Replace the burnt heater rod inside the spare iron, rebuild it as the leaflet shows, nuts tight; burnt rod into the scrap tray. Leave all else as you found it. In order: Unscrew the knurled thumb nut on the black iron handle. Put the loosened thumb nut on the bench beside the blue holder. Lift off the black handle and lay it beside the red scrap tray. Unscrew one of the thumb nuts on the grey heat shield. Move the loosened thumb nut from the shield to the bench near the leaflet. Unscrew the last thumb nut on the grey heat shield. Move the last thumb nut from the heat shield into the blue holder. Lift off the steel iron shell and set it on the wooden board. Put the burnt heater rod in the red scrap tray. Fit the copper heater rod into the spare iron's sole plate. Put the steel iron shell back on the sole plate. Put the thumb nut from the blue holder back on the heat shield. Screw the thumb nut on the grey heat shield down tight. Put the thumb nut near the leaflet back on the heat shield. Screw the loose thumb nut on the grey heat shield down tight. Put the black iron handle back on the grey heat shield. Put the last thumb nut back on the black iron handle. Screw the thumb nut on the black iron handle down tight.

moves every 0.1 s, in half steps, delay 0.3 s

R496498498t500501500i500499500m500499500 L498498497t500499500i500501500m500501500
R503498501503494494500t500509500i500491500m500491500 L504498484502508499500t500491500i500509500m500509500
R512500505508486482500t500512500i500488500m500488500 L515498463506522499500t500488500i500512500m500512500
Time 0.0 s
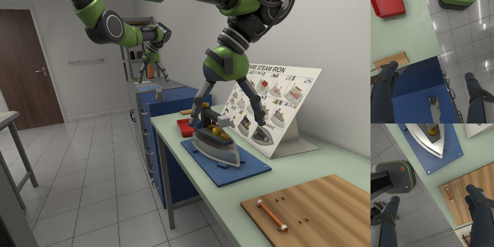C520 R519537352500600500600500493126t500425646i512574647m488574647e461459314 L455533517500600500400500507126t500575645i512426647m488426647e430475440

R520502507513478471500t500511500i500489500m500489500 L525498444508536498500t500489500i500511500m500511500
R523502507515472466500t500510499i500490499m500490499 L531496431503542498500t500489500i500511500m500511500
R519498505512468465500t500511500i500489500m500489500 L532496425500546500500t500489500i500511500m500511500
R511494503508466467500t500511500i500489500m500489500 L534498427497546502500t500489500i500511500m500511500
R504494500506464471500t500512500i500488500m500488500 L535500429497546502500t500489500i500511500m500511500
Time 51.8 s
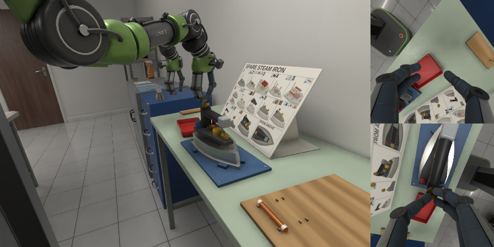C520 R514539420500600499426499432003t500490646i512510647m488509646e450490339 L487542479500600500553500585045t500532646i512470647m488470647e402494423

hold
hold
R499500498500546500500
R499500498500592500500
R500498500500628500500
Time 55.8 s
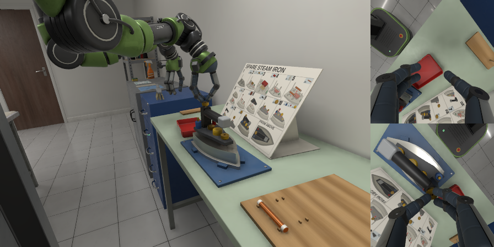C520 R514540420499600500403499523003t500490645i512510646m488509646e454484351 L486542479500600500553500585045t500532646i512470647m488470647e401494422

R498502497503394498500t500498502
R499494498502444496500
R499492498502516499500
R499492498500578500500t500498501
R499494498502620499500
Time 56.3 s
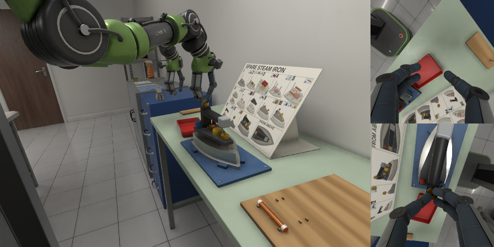C520 R514540420500600499423499436002t500491645i512510647m488509646e450490339 L486542479500600500553500585045t500532646i512470647m488470647e402494423

R500496500501634497500t500500499
R501504502502602496500i500500499
R500512500501554497500
R499514498499482498500
R498510497498420501500
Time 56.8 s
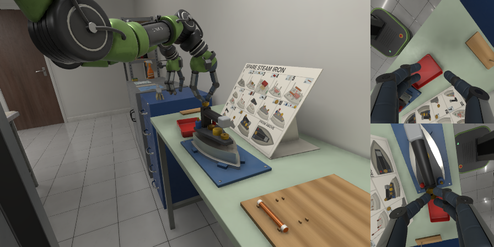C520 R514539419499600500400499491004t500489646i512510647m488509646e450488343 L486542479500600500553500585045t500532646i512470647m488470647e401494423

R498510497498378501500
R498508497500364500500i500500501
R499500498502396499500
R499492498502440499500
R499492498t500499501
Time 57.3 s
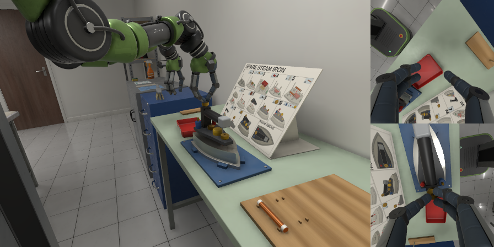C520 R514540420500600499408499462002t500490645i512510646m488509646e450488343 L486542479500600500553500585045t500532646i512470647m488470647e401494422

R499492498t500499501
R498494497503496501500
R498496497
Rt500501500
hold
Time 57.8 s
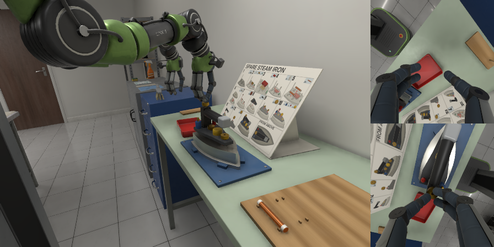C520 R514539420500600499427500432004t500489646i512510647m488509646e450490338 L487542479500600500553500585045t500532646i512470647m488470647e401494423

hold
hold
R499498498500536500500t500497500i500502500m500503501
R498498497500570500500t500489500i500511500m500512501
R498498497499596498500t500485499i500514499m500515500
R499498498499606498500m500512500
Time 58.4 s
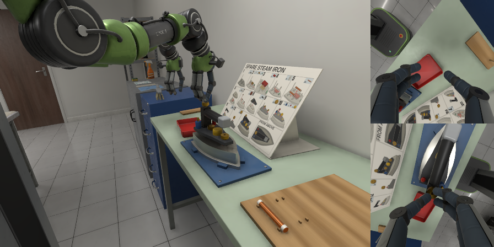C520 R514539420500600500428500431003t500490646i512510647m488509646e450490338 L486542479500600500553500585045t500532646i512470647m488470647e401494423

R500498500499608498500i500507500
R501498502501610497500t500498500
R500498500501610497500
R501500497499604498500
R502508496499574498500
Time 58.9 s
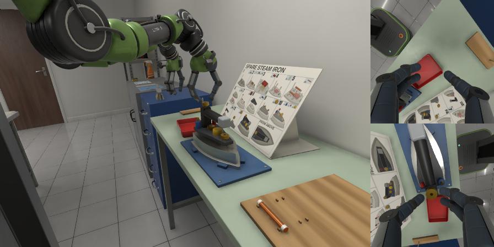C520 R514539419499600500401499485031t500475645i512523646m488523647e450488344 L486542479500600500553500585045t500532646i512470647m488470647e401494422

R504516495500540500500
R502522496500516500500
R501520495
hold
R499506498
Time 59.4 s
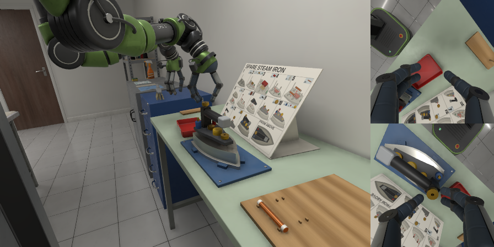C520 R514540419500600500411500546033t500475645i512524647m488524647e454484353 L486542479500600500553500585045t500532646i512470647m488470647e401494422

hold
hold
hold
R498498497
Rt500504500i500495500m500495500
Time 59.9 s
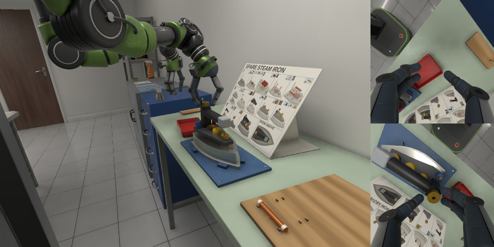C520 R515543419500600500412500548033t500475645i512524647m488524647e455483353 L486542479500600500553500585045t500532646i512470647m488470647e401494422

hold
Rt500505500i500494500m500495500
Rt500504500i500494500m500495500
Rt500504500i500494500m500495500
Rt500504500i500497500m500495500
Rt500504500i500500499m500499499
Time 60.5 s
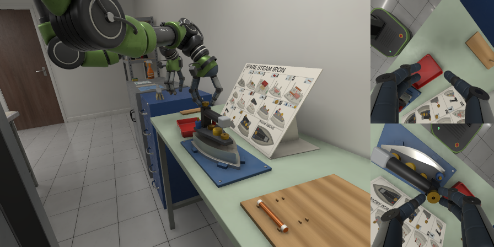C520 R514543419500600500412500548023t500479645i512519647m488519647e455483353 L486542479500600500553500585045t500532646i512470647m488470647e401494422

Rt500501500i500496499m500498499
Rt500506498i500492498m500494498
Rt500508496i500490497m500491497
R499498498500482500500
R499498498500454500500t500508497
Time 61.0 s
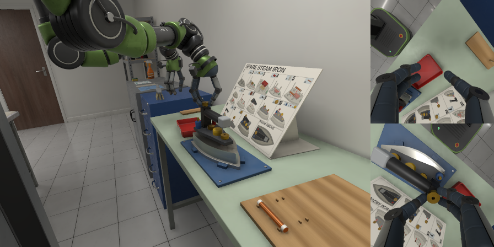C520 R514543419500600500412500548018t500482646i512517647m488517647e455483353 L486542479500600500553500585045t500532646i512470647m488470647e401494422

R501498497500426500500t500507498m500493498
R501498497500410500500
R500496500502404499500
R500496500502404499500t500509497i500491497m500492497
R500494500501420497500t500510496i500490496m500491497
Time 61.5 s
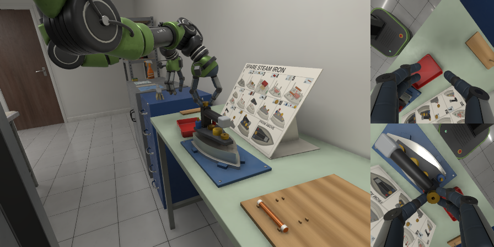C520 R514543419500600500403500522016t500483645i512516647m488516646e453485350 L486542479500600500553500585045t500532646i512470647m488470647e401494422

R499494498501450497500t500511496i500489496m500490497
R499492498
Rt500509497i500490497m500491497
Rt500507498i500492498m500493498
hold
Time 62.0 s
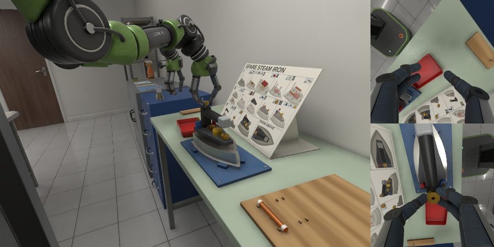C520 R514542420500600499405500468015t500483645i512515647m488515647e450489342 L486542479500600500553500585045t500532646i512470647m488470647e401494423

Ri500492497
hold
Rm500493497
hold
hold
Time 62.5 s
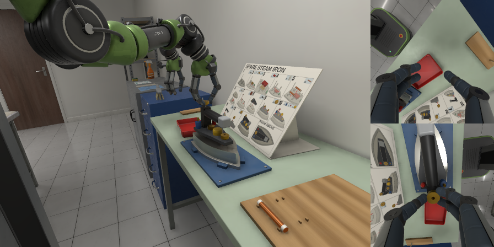C520 R514542420501600500406500467016t500483645i512516647m488516647e450489342 L486542479500600500553500585045t500532646i512470647m488470647e401494423

R501492497
R501486497
R499478498t500508497
R501472495t500509496i500491496m500492497
R508470474500502500500t500508497i500493497m500494498
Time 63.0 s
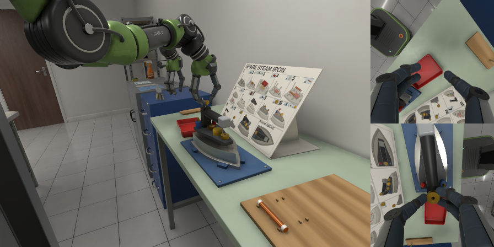C520 R514542420500600500406500467016t500483645i512515647m488515646e450489342 L486542479500600500553500585045t500532646i512470647m488470647e401494423

R517468446500504500500
R529476416501506502500
R538486392500508500500
R545494379500508500500
R546498373500508500500
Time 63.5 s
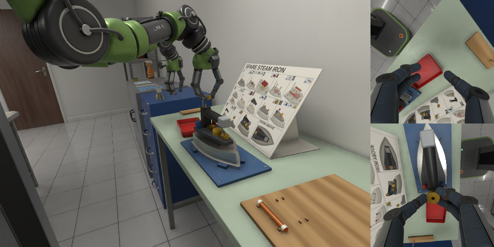C520 R516536415501600500405501468015t500483645i512515647m488515646e450489340 L486542479500600500553500585045t500532646i512470647m488470647e401494423

R548498372500508500500
R546498373500510500500
R546498373500510500500
R546500373497508499500
R547500375497508499500
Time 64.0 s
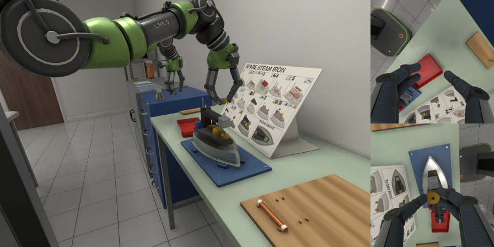C520 R526535390500600501404500473015t500483645i512515647m488515646e446492328 L486542479500600500553500585045t500532646i512470647m488470647e401494422

R546508378499508498500
R539534393500510500500
R530566413500510500500
R519598445500510500500
R509618472499510498500t500509497i500492498m500493498
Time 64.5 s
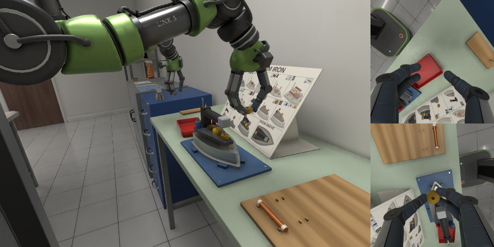C520 R536536365500600500402500480015t500483645i512515647m488515646e444494321 L486542479500600500553500585045t500532646i512470647m488470647e401494423

R501628490499510498500t500510496i500491497m500492497
R498630497499510498500t500511496i500490497m500490497
R497622499499508498500
R497610499499506498500
R497590499
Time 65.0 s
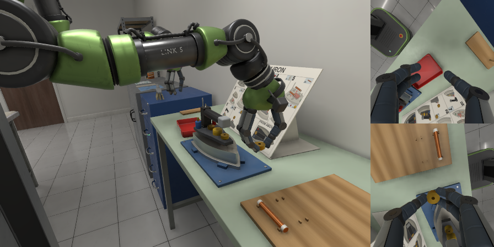C520 R540558356500600500401500487015t500483644i512515647m488515646e443494319 L487542479500600500553500585045t500532646i512470647m488470647e401494423

R497570499
R497546499
R497530499
R498518501t500509497i500491497m500492497
R498514501t500507498i500493498m500494498
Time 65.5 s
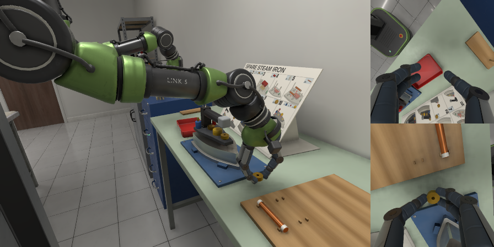C520 R540578356500600499400500490015t500483644i512515647m488515647e447493321 L487542479500600500553500585045t500532646i512470647m488470647e401494423

Ri500493497
hold
Rt500509497i500492497m500493497
Rt500510496i500491497m500492497
R499502498t500512496i500490497m500491497
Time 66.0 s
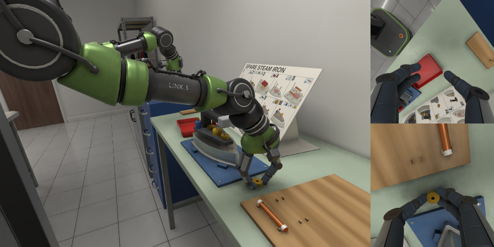C520 R540582356500600499400500490016t500483645i512515647m488515647e449493322 L486542479500600500553500585045t500532646i512470647m488470647e401494422

hold
R499498498
hold
hold
hold
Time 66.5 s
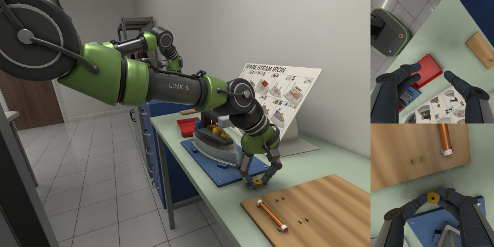C520 R540582356500600500400500490015t500483645i512515647m488515646e449493322 L486542479500600500553500585045t500532646i512470647m488470647e401494423

R497500499t500507498i500494498m500494498 L513496462500510500500
Rt500501500i500499500m500499500 L530496424500520500500
Rt500499500i500501500m500501500 L545496392500528500500
Rt500498500i500503500m500503500 L552496376500532500500
Rt500497500i500504500m500504500 L554496371499534498500
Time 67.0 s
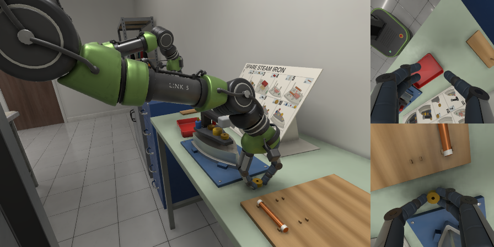C520 R540582356500600499400500490015t500483645i512515647m488515647e449493322 L488542476500600500555500584045t500532646i512470647m488470647e401494422

Rt500494500i500508500m500508500 L555496368499534498500
Rt500488500i500514500m500513500 L556494370497534499500
Rt500487500i500514500m500513500 L556494370498534501500
Rt500489500i500512500m500511500 L556494370498536501500
Rt500498500m500507500 L553496369497536499500
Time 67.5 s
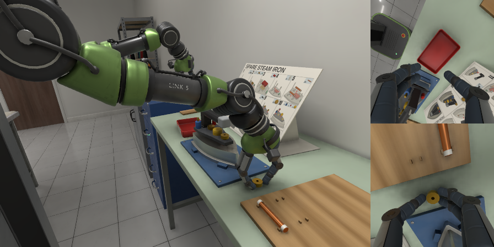C520 R540582356500600500400500490026t500478645i512520647m488521646e449493322 L499541451500600501572499569045t500532646i512470647m488470647e401494420

Rt500503500 L552496372499534498500
R497498499i500501500 L551496377499532498500
R497492499t500501500i500502500m500502500 L544494393499528498500
R497484499t500505498i500495499m500495499 L536496411497524499500
R498470501t500510497i500490498m500490498 L526496434497518499500
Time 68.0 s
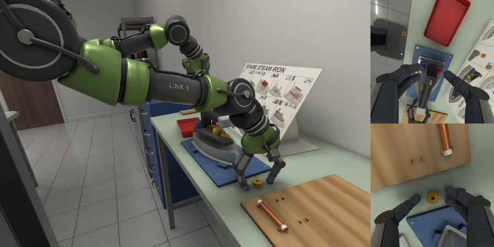C520 R540582356500600500400500490047t500469645i512533646m488533646e449493322 L511540424500600501587500549045t500532646i512470647m488470647e408493418

R498456497500502500500t500512497i500488498m500488498 L518498452498514501500
R502432483500508500500t500498501i500501501m500501501 L511498471
R504414463500514500500t500493503i500502502m500503502
R506402436500526500500
R510400415500534500500t500496501
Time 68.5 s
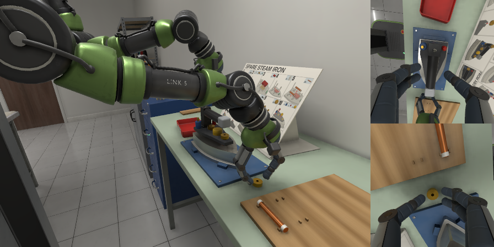C520 R540577355500600500400500491028t500479643i512524645m488524645e447493321 L518540408500600500594500535045t500532646i512470647m488470647e415492415

R511402401500540500500
R511406396500542500500 L498498501
R509412402500540500500
R509422413498534501500
R508438430498528501500
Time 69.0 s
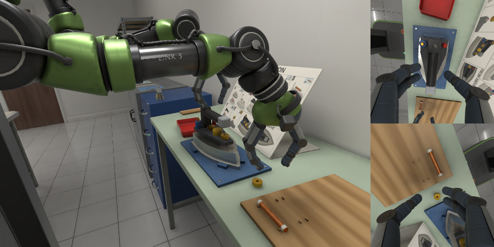C520 R542557341501600500401500511040t500471646i512528647m488529647e442494318 L518540407500600500594500535045t500532646i512470647m488470647e417492415

R506452448498520501500
R502470468498512501500
hold
hold
hold
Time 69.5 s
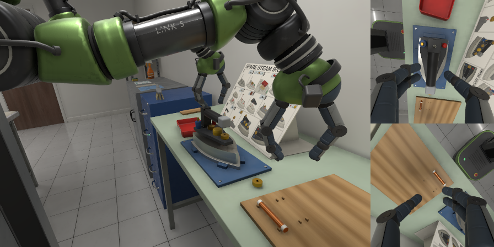C520 R544543325500600500405500532040t500471646i512528647m488529647e442494316 L518540407500600500594500535045t500532646i512470647m488470647e417492415

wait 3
R497498502 L497498502
R498498504
hold
L497500502
hold
hold
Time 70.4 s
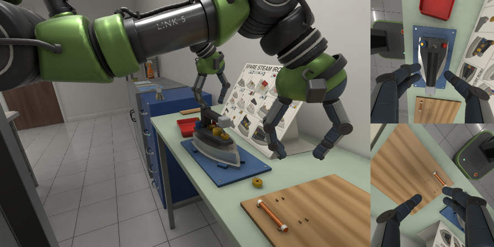C520 R544542324500600500406500534040t500471646i512528647m488529647e442494316 L518540408500600500594500535045t500532646i512470647m488470647e416492415

hold
Rt500496500i500504500m500504500 L500520500
Rt500488500i500513500m500512500 L500540500501498497500
Rt500480500i500521500m500520500 L500552500
Rt500475500i500526500m500525500 L497550499
Rt500473500i500527500m500527500 L497540499
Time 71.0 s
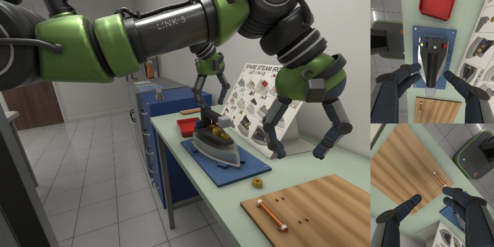C520 R544542324500600500406500534044t500469646i512529647m488530647e442494317 L518542408500600500594500535045t500532646i512470647m488470647e416492415

Rt500476499i500525499m500525499 L497528499
Rt500484499i500516499
hold
L498500501
hold
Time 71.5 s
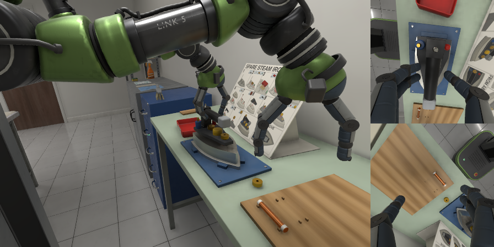C520 R544542324500600500406500534117t500433646i512567647m488566647e442494317 L518551408500600500594499535045t500532646i512470647m488470647e416492415

hold
Lt500491500i500508500m500508500
Lt500487500i500512500m500512500
Lt500487500i500512500m500512500
Lt500496499i500502500m500502500
Lt500490496i500507498m500507498
Lt500482492i500514495m500513495
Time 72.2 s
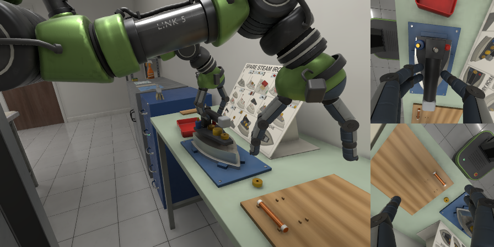C520 R544542324500600500406500534126t500428645i512571647m488571646e442494317 L518551408501600500594499535029t500523646i512477647m488477647e416492415

Lt500477490i500518493m500518493
Lt500479490
Lt500478490i500518493m500519493
Lt500479491
hold
hold
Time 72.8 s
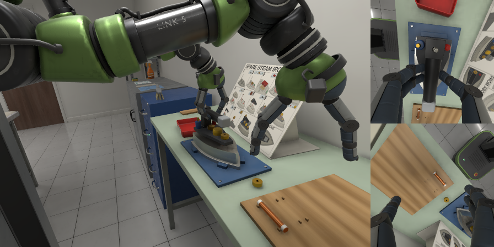C520 R544542324500600500406500534126t500428645i512571647m488571646e442494317 L518551408501600500594499535023t500519644i512480646m488479646e416492415

L497492499
L497486499
L497476499
L497466502
L497452502
L497442502
L497432499
L497426499
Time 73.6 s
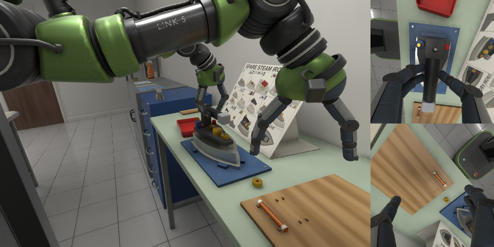C520 R544542324500600500406500534126t500428645i512571647m488571646e442494317 L518548408501600500594499535023t500519644i512480646m488479646e416492415

L497424499
L498424504
L495430524502496503500
L493440551503492505500
L489466583505486509500
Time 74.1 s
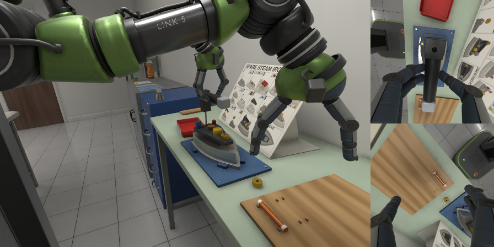C520 R544542324500600500406500534126t500428645i512571647m488571646e442494317 L518535408501600500594499535023t500519644i512480646m488479646e416492415

L486490610508482509500
L485508627509478511500
L486516634512476512500
L486518634512476512500
L486518634513476511500
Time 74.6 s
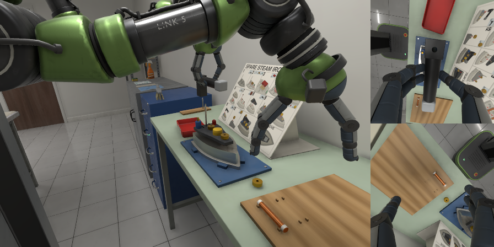C520 R544542324500600500406500534126t500428645i512571647m488571646e442494317 L517525419497600503591502541023t500519644i512480646m488479646e419491417

L483518633512478509500
L483518633512478509500
L484518635514478508500
L484516635515478510500
L484518635515478510500
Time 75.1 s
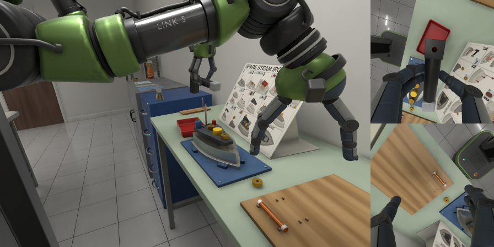C520 R544542324500600500406500534126t500428645i512571647m488571646e442494317 L514529447488599509582505556023t500519644i512480646m488479646e422490422

L486516634515478510500
L483518633516478507500
L485524627516478507500
L486550603512482505500
L492582572509488504500
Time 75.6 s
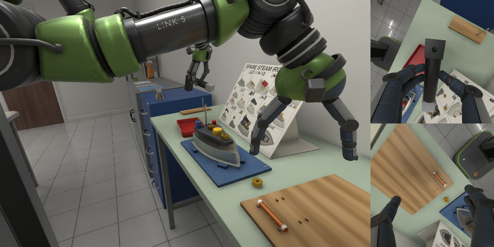C520 R544542324500600500406500534126t500428645i512571647m488571646e442494317 L511533478478596516571505570023t500519644i512480646m488479646e429487431

L496610540t500480492i500519493
L497624515
L499628503
L498622497
L500604496
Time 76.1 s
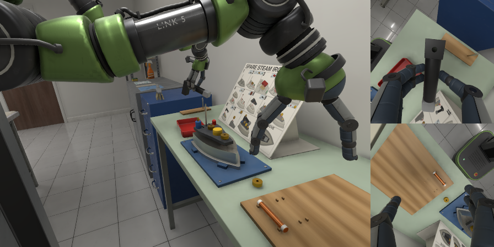C520 R544542324500600500406500534126t500428645i512571647m488571646e442494316 L509545495473594519563502578023t500519644i512480646m488479646e434484436

L500582496
L498554497
L498534497
hold
hold
